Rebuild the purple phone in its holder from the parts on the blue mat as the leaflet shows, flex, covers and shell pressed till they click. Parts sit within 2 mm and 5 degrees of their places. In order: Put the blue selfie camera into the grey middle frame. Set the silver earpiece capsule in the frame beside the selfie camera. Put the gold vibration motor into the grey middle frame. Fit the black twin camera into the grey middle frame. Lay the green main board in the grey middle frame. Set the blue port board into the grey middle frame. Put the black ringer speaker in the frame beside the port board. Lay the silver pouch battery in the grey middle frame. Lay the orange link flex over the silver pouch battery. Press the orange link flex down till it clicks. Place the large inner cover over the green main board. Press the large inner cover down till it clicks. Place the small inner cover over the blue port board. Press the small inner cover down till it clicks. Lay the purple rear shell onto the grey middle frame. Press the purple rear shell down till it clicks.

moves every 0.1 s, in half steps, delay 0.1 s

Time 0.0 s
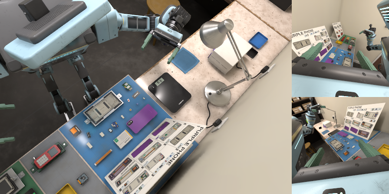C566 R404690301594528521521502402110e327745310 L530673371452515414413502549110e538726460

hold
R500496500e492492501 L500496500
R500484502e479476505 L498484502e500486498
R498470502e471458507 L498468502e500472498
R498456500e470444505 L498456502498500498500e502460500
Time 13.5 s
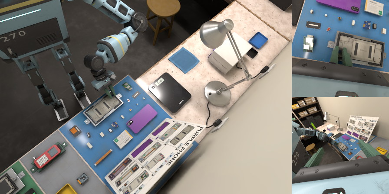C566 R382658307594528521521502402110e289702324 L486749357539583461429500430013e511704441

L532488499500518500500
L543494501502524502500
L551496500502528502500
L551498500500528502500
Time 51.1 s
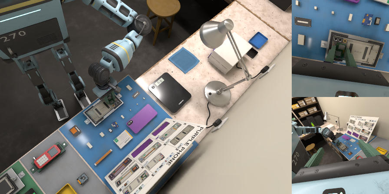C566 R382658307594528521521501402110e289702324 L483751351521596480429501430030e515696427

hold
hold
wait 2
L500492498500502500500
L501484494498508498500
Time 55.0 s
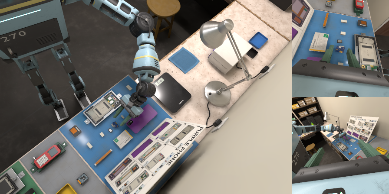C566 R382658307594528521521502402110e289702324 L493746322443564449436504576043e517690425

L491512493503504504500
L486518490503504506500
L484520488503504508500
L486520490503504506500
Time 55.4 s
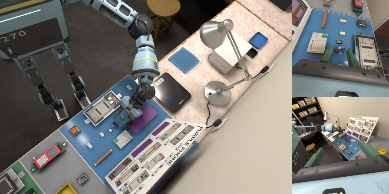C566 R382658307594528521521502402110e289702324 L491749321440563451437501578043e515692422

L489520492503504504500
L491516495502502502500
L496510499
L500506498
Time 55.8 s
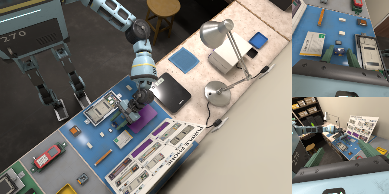C566 R382658307594528521521502402110e289702324 L488753319437562454439497579043e513695418

hold
hold
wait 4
L500500500500500502490
hold
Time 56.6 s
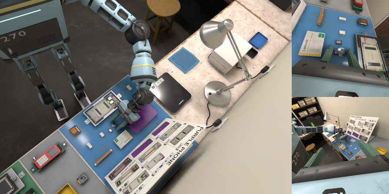C566 R382658307594528521521501402110e289702324 L488754319437562454439497579043e512695418

hold
hold
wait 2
L500488502
L496474503502500498500
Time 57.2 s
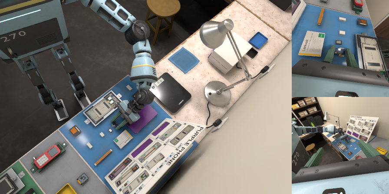C566 R382658307594528521521502402110e289702324 L488754319436562454439496579034e513695418

L479462507505498491500
L458460515510496486500
L439472522515492481500
L425488526519490477500
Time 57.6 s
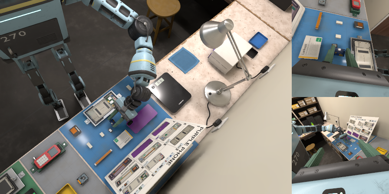C566 R382658307594528521521501402110e289702324 L484747321441567455438497578034e516690421

L421500527520492474500
L425504526521492476500
L437512522517492479500
L452518518514494484500
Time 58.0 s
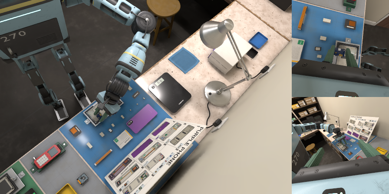C566 R382658307594528521521502402110e289702324 L467746327458583463432499574034e518681417

L473518510509496491500
L492516503
L498512502
L500506500
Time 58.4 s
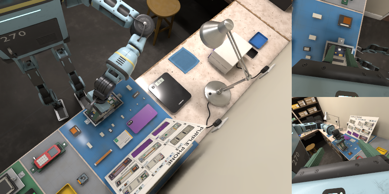C566 R382658307594528521521502402110e289702324 L461750329467588467430500571034e516681413

hold
L500500500
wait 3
L498502500
hold
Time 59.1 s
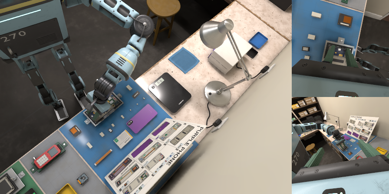C566 R382658307594528521521501402110e289702324 L461750329467588467430500571034e516682413

L498504502500502500500
hold
L500502500
Le500494498
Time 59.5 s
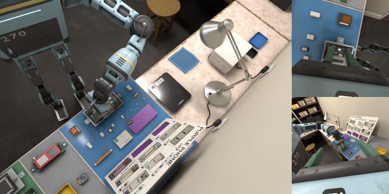C566 R382658307594528521521501402110e289702324 L460751330466588468430500572034e516682413

hold
hold
hold
hold
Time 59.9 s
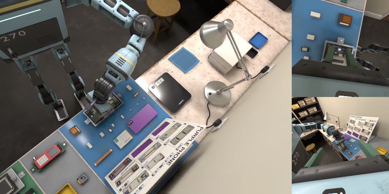C566 R382658307594528521521502402110e289702324 L460751329466588467430500572034e516681412

hold
L500500500500500500505
hold
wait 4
L506490497
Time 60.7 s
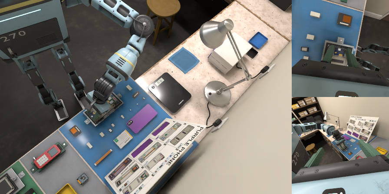C566 R382658307594528521521501402110e289701324 L460751329466588467430500572039e516681412

L513482492498498502500
L535482480495496505500
L558490468493494505500
L575496460493492507500
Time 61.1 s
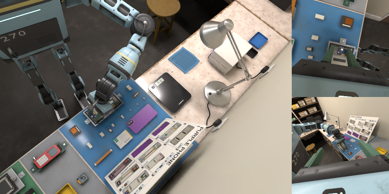C566 R382658307594528521521501402110e289701324 L466748326465587465429500570039e517680414

L580498455491492509491
L571498460491494508500
L558498468493494505500
L537500478
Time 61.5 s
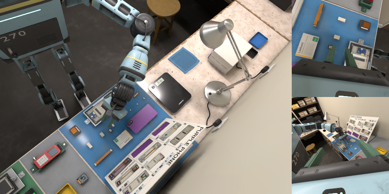C566 R382658307594528521521502402110e289701324 L480747318462583459426500567030e517682415

L522500486498498500500
L509500494
hold
hold
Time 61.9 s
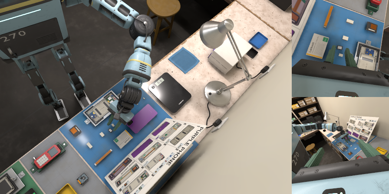C566 R382658307594528521521502402110e289701324 L486747315462581456425500566030e516683414

hold
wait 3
L497508496
L492516491
L488520488
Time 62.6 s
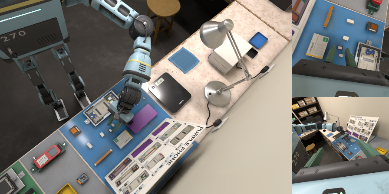C566 R382658307594528521521501402110e289701324 L485749315462581456425500566030e516683413

L488522488
L490522489
L493520493
L495514497
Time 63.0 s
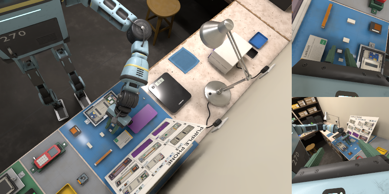C566 R382658307594528521521502402110e289701324 L483753312462581456425500566030e514686410

L498508498
L500504500
hold
hold
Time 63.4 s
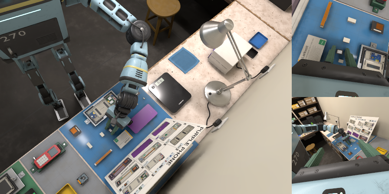C566 R382658307594528521521501402110e289701324 L483755312462581456425500566030e513687409

L500500500500500502500
hold
hold
hold
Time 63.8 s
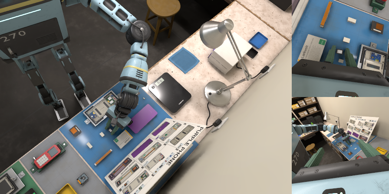C566 R382658307594528521521501402110e289701324 L483755312461581456425499566030e513687410

hold
L500502498500500500490
hold
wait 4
L498488502
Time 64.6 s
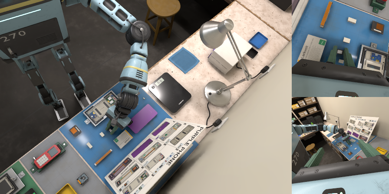C566 R382658307594528521521501402110e289701324 L483755312461581456425499566021e512687409

L498476502500496500500
L495470505500482500500e516472512
L487472510500470500500e519470517
L484476511500460500500e516484522
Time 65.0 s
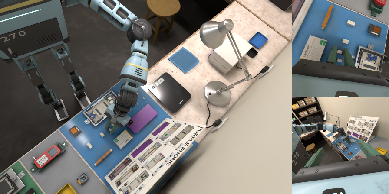C566 R382658307594528521521501402110e289701324 L482750312466581453419499558021e516682412

L482486513500454502500
L480492515500452502500
L482494515500452502500
L482498515500450500500
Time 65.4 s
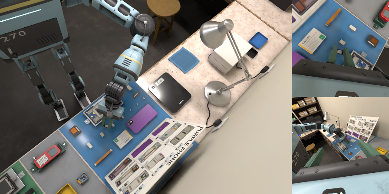C566 R382658307594528521521502402110e289702324 L478747315484581444404499527021e517683416

L482500515500446500500
L482500513500446500500
L482500515500446500500
L482500515500446500500e473530472
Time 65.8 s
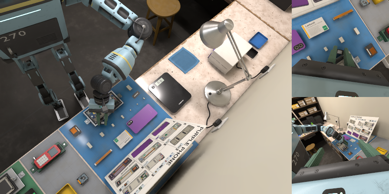C566 R382658307594528521521501402110e289702324 L474747319507581442401500487021e513692414

L482502515500446500500e470526466
L482504517500448498500
L482504517500450498500
L486504514500456500500
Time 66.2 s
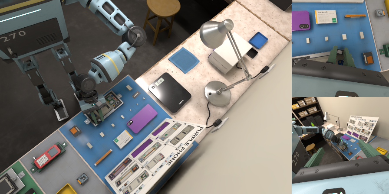C566 R382658307594528521521501402110e289701324 L470747323530581449414500449021e505698407

L489504510502464500500e473510470
L493508507502478500500e486496474
L496512503500492500500e498492486
L500512502500498500500e501492492
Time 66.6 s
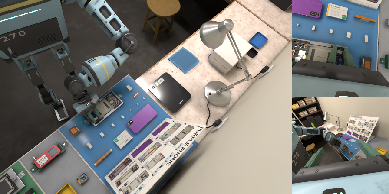C566 R382658307594528521521501402110e289701324 L468748324540581457427500431021e502699402

Le503488493
hold
hold
hold
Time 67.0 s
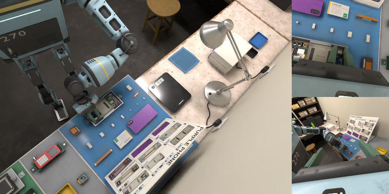C566 R382658307594528521521501402110e289701324 L468749325541581458428500430021e502697401

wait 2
L502502500500498500500
L502502500502496500500
L502504498
L500504498
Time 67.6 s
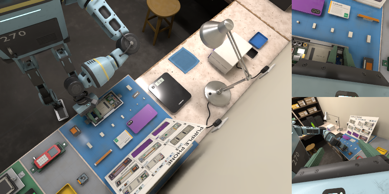C566 R382658307594528521521502402110e289702324 L469750324542581459429501429021e502698400

hold
L500502500
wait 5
L500500500500500500505
hold
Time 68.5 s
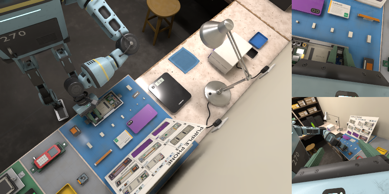C566 R382658307594528521521502402110e289702324 L468750324542581459429501429021e502698400

hold
hold
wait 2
L502490500500502500500
L506480497498508500500
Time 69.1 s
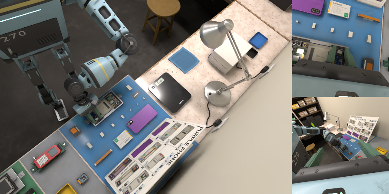C566 R382658307594528521521502402110e289702324 L468750324542581459429501429026e502697400

L516478489498520500500
L528486483500532500500
L535490478500544500500
L539494476498552500537e543460540
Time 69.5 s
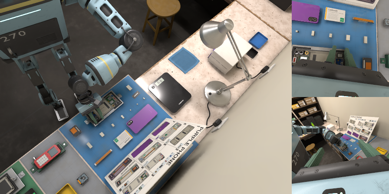C566 R382658307594528521521501402110e289702324 L472746322535581453420501440026e506694404

L541498477498554500500e541458540
L541498477500554500500
L541498475500554500500
L541498475498552500500
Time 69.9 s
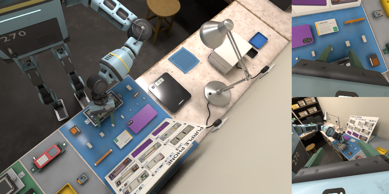C566 R382658307594528521521502402110e289702324 L481746317514581443403501477062e515685412

L539500478498550500500e516460510
L538500482498546500500e512456496
L534496482498540500500
L532498483500538500500
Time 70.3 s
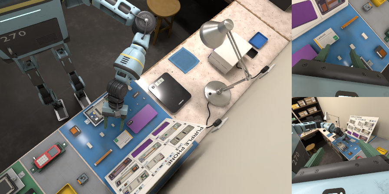C566 R382658307594528521521501402110e289702324 L489746312491580441401500516063e518677414

L532498483500536500500
L530500483500536498500
L530500483500540498500e481534481
L530500483500542500500e474542474
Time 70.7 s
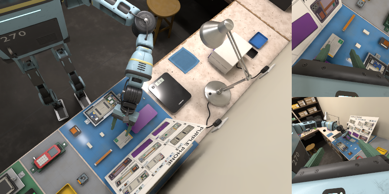C566 R382658307594528521521501402110e289701324 L497745308473580447411500546063e516678410

L528502485500538500500e472530464
L522502488500532500500
L515498492498522500500
L507500495498512498500
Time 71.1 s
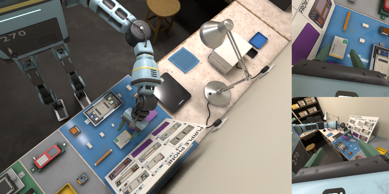C566 R382658306594528521521502402110e289701324 L502745305458579456426499568063e511683402

L504500497500506498500
hold
L502500500
hold
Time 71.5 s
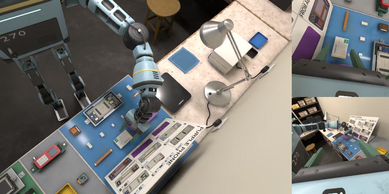C566 R382658307594528521521501402110e289701324 L503745304457579457429500571063e510683401

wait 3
L495508495
L489516492500502502500
L482522489
L484524488500502500500
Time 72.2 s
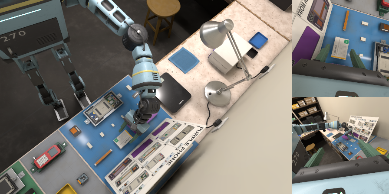C566 R382658307594528521521502402110e289701324 L501748303456579458430499571063e508684399

L487522492500502500500
L491520493
L493516495
L498510498
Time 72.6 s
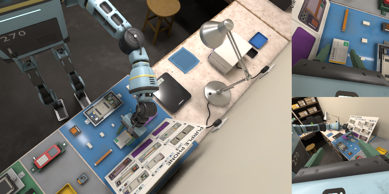C566 R382658307594528521521501402110e289701324 L498752301455579458431499572063e505687396

L502504500
L500502500
hold
hold
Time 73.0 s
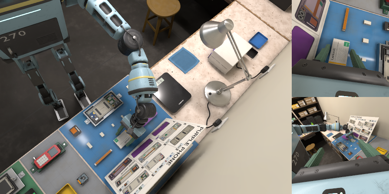C566 R382658307594528521521501402110e289701324 L498753301455579458431499572063e504687396

hold
hold
hold
L500500500500500500489
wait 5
L500488500
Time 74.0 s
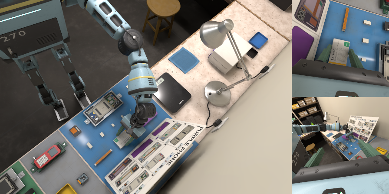C566 R382658307594528521521501402110e289701324 L498753301455579458431499572055e504687396

L497476505
L485468523
L471468543
L455478562
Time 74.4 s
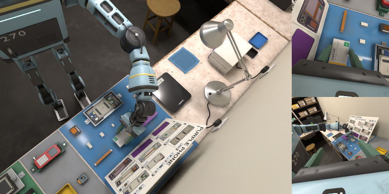C566 R382658306594528521521502402110e289701324 L497749303456579458430499572055e508685400

L443492576
L438498583500498502500
L440498583
L442500580e524484561
